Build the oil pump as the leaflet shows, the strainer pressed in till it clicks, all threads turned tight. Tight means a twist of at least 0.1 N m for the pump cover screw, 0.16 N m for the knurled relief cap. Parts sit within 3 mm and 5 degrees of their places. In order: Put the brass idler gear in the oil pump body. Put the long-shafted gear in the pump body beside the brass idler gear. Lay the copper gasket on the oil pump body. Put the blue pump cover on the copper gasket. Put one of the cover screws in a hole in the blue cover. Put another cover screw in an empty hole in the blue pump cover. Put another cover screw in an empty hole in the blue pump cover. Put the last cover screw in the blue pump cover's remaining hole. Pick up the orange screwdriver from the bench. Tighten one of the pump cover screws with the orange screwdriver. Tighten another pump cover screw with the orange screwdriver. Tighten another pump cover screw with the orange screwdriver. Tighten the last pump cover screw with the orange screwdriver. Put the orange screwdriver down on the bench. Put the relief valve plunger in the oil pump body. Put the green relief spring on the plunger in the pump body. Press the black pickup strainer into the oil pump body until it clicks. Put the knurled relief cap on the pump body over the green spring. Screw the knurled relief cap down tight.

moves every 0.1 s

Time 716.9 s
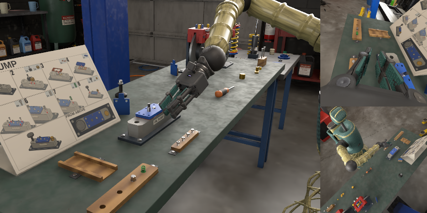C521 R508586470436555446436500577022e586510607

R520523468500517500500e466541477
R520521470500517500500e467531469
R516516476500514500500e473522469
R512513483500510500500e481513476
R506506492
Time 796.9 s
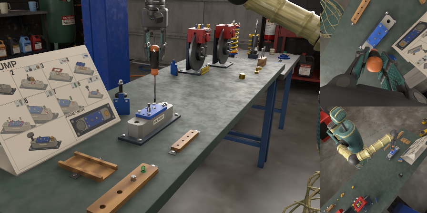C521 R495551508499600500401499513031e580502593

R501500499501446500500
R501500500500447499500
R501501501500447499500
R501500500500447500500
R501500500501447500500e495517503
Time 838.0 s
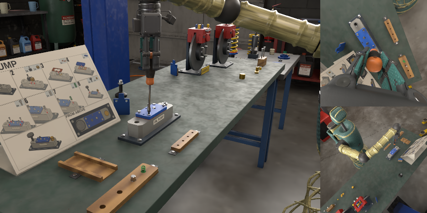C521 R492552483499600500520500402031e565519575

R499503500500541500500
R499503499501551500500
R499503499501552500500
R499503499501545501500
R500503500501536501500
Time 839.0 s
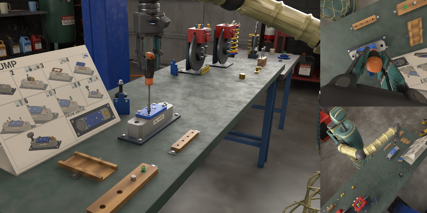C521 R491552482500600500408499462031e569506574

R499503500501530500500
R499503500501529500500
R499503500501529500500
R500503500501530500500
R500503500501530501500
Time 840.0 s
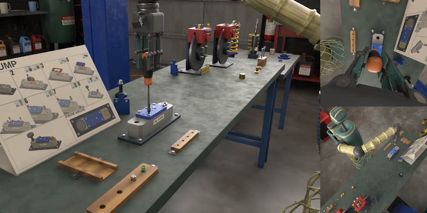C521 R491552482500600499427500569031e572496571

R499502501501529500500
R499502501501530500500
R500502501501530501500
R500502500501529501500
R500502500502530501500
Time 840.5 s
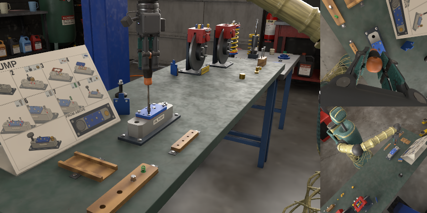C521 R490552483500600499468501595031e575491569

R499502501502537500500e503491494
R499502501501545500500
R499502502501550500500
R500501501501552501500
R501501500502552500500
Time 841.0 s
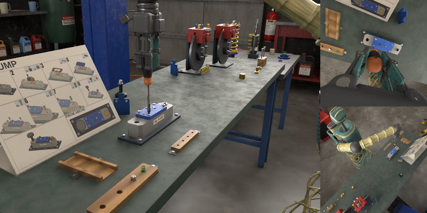C521 R490552483499600499557501582031e578484566

R500501500502551500500
R500501501501551500500
R500501501501551500500
R500500499500480500500
hold
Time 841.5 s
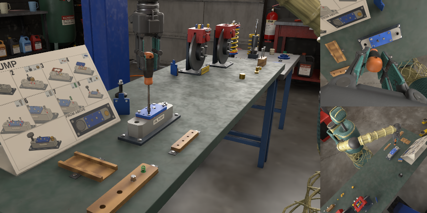C521 R491552483500600501587500550031e581477560

hold
R500500501
hold
hold
R500501500500500500500
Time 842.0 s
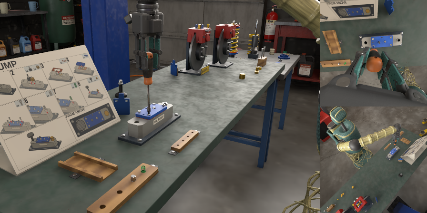C521 R490552483500600500579500562031e580480563

R500501500500504500500
R500501500500511500500
R500501500500517500500
R501501500500519500500
R500501500500514500500
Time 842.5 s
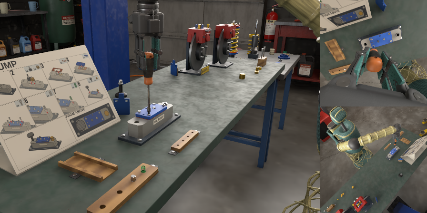C521 R491552483500600500591500542031e581478561

R500501499500508500500
hold
hold
hold
R499501500500498500500
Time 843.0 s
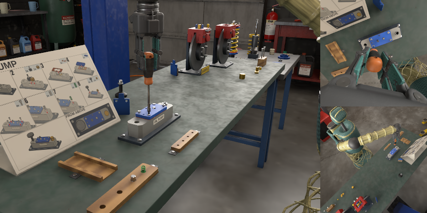C521 R491552483500600500592500539031e581477560

R499500500500495500500
R499493501
R497486502
R495483503500496501500
R493487503500492500500
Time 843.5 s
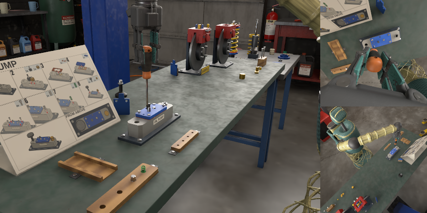C521 R489547484499600500589501546031e581477561

R492495503500488500500
R492501503500485500500
R493502503500483500500
R494502503501483500500
R494503503501483501500
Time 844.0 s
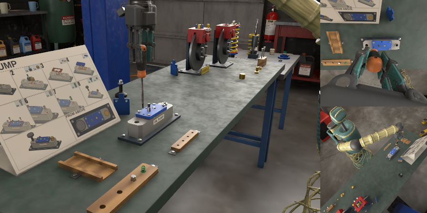C521 R485548486500600500572500569031e578482561

R494503503500482501500
R494502503500482500500
R494503503500484500500
R495503502500487500500
R497501501500486500500
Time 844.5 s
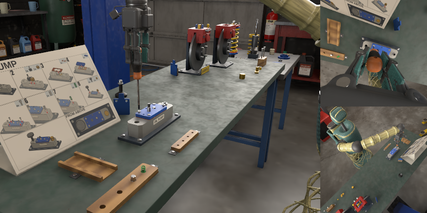C521 R482549487499600500551500586031e576486563

R499500500501473500500
R500500499501457500500
R500500499500450500500
R501500499500448500500
R501500499500448500500
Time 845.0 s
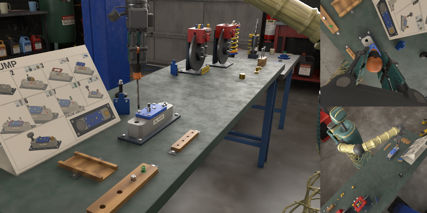C521 R482549487499600500478500598031e572493566

R501500499501448500500
R500500499501448500500
R501500499501447500500
R501500499500447500500
R501500499500448499500
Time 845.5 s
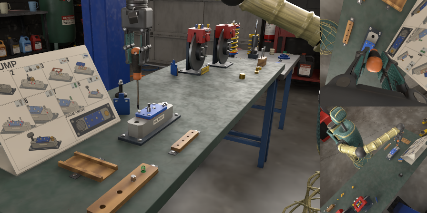C521 R482549487499600500404499527031e569501569

R501500500501448499500
R501500500501448500500
R502500500500448500500
R502500500500448500500
R501500500501448500500
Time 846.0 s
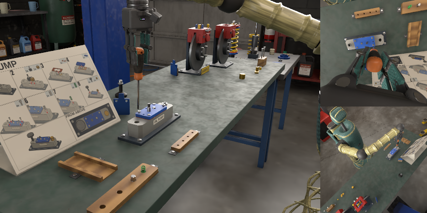C521 R482549487499600500417499444031e567508571

R501500500501448500500
R501500500500448499500
R500500501500447499500
R500500501501447500500
R500500500501451500500
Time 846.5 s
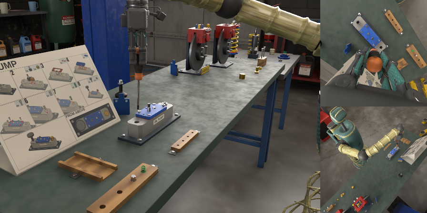C521 R483549488499600501509501400031e565513572

R501500500500470500500
R500500500500489500500
hold
hold
R501500499
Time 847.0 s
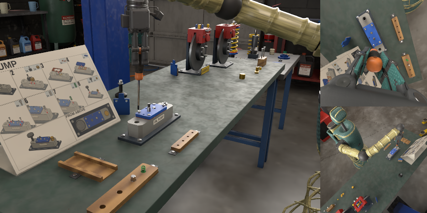C521 R483549488499600501527501404031e565515572

R502502500
R502504500
R501505500
R500504500
R500503500500503500500
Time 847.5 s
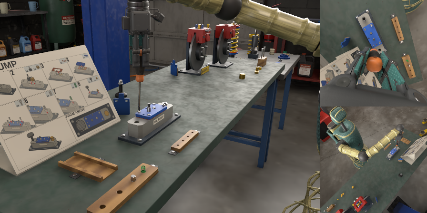C521 R483551488500600501527501404031e565515573

R500503500500522500500e506482499
R499503499500542500500
R499503499500552500500
R499503499500553500500
R499503500500553500500
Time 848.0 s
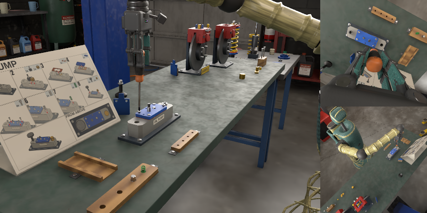C521 R483551487500600500450500414031e567507572

R500503499501554501500
R499503499501554501500
R499503500501554500500
R498502500500554500500
R499502500501554500500e506483493
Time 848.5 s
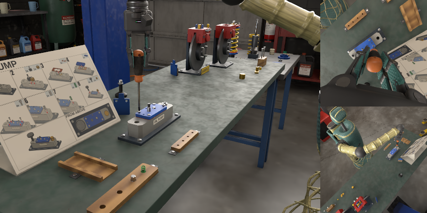C521 R483551487500600500400500495031e570501570

R499502500501554500500
R499502500501553500500
R499501501500553500500
R499501501500553500500
R499501501501550500500
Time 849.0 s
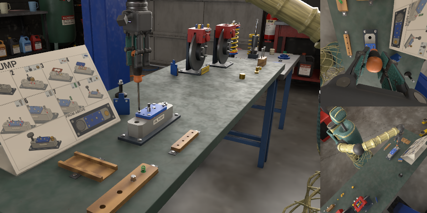C521 R482551487500600500433500575031e573492566

R499501501501548500500
R500501501501549500500e506488493
R500501501500551500500
R500501501500552500500
R500501501501553500500
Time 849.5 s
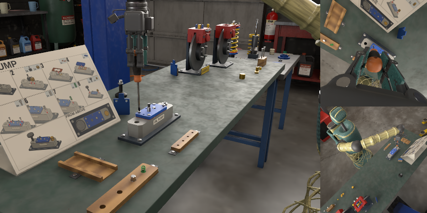C521 R482551487500600500530500595031e576485562

R500501500501553500500
R500500501501553500500
R500500501500553501500
R501500501500552501500
R500498500501537501500
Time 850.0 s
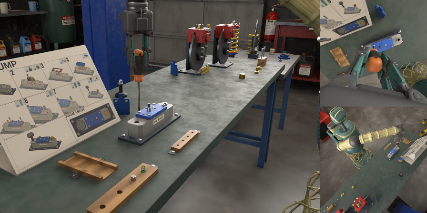C521 R483552488500600500595500531031e581476555

R500495500501516500500
R500494500
hold
R500497500500484500500
R499499499500463500500
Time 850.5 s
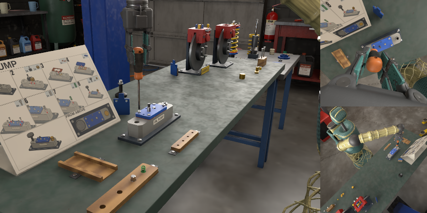C521 R482550488500600501592500540031e581475554

R499501499500451500500
R499501500500447500500e492516513
R500500499501447500500
R500499498501447500500
R500500498500447500500
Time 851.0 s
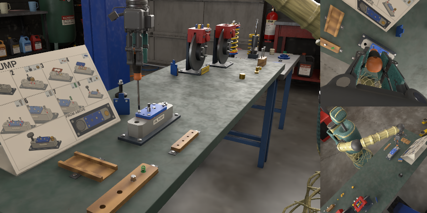C521 R482550487499600501528499596031e577483561

R500500499500447499500
R501500499500449499500e495511506
R501500499500452500500
R501500499500452500500
R501500499501450500500
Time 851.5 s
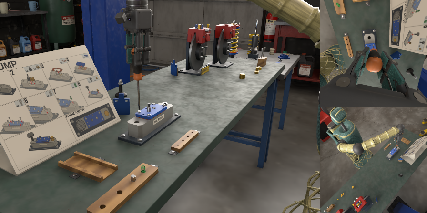C521 R482550487499600500432499573031e574491566

R501501499501448500500
R501500499500447500500
R501500500500447499500
R501500500500447499500
R501500499501447500500
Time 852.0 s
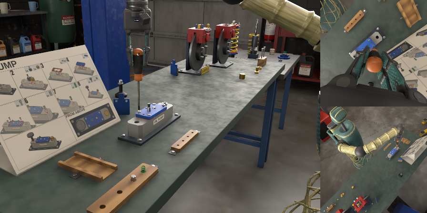C521 R483550487500600500401500484031e570500569

R502500500501447500500
R502500500500447500500
R501500500500447499500
R501500500501447499500
R500500500501447500500
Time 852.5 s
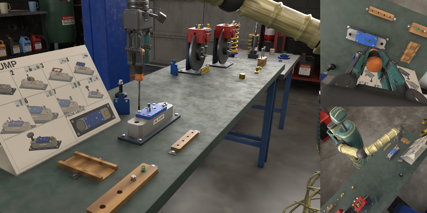C521 R483550487500600501450500413031e568507571

R500500501500447500500
R500500501500446500500
R500500501500457500500
R501500499500478500500
hold
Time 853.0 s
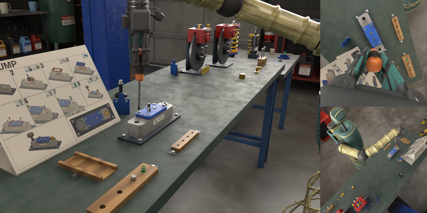C521 R483550488499600500526500403031e566512573

R500499500500499500500
hold
R500500500
R500501500
R500504500
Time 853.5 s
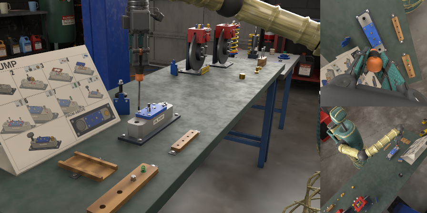C521 R483550488499600500527500404031e566512573

R500505500
R500504501
R500503500500510500500
R500503500500530500500
R500503499501547500500
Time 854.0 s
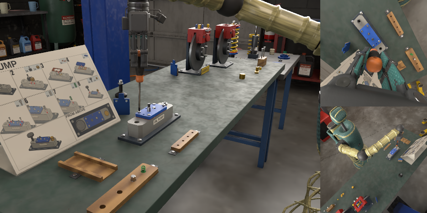C521 R483551488500600500499500400031e566512573

R500503499501553500500
R500503499501554500500
R499503499500554500500
R499503500500554500500
R499503499501554500500
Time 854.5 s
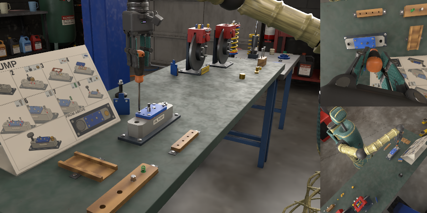C521 R483551487500600500416500446031e568505571

R499502499501554500500
R499502500501554500500
R499502500501554500500
R499502500501554500500e507482493
R499502500500554501500
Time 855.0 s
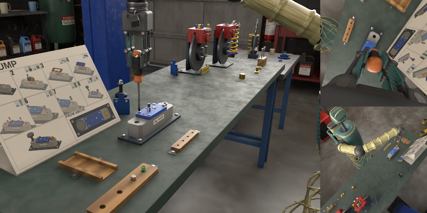C521 R482551487500600500409500541031e571497568

R499502501501554501500
R499502501501553500500
R498502501501553500500
R499502501501553500500
R499502502501554501500
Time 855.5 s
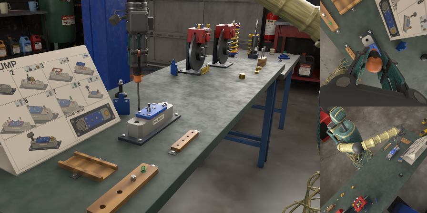C521 R482552487500600499484501599031e574489565

R500502501501554501500
R500501501501553501500e509479485
R500501501501553500500
R500501501501553500500
R500501501501553500500
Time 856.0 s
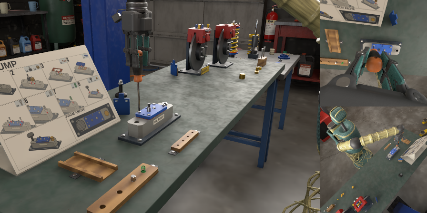C521 R482552488500600499567501574031e579480558

R500501501501553500500
R500499500501543500500
R500497500501522501500
R500495500501506501500
R500494500
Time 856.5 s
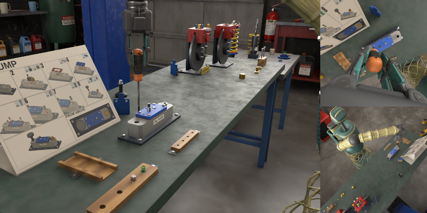C521 R482551488500600500597500524031e582474553

R500496500501490500500
R500499499501469500500e495508508
R499500499500454500500
R499500499500448499500
R500500499500447499500
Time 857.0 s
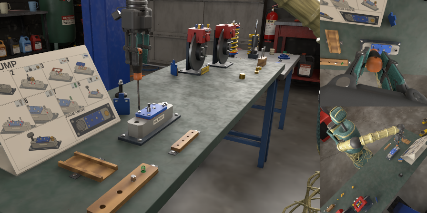C521 R482550488500600501568500574031e579479557

R500501499500447500500
R501500499500447500500
R501500499500447500500e493515510
R500500499501447499500
R500500498501447500500
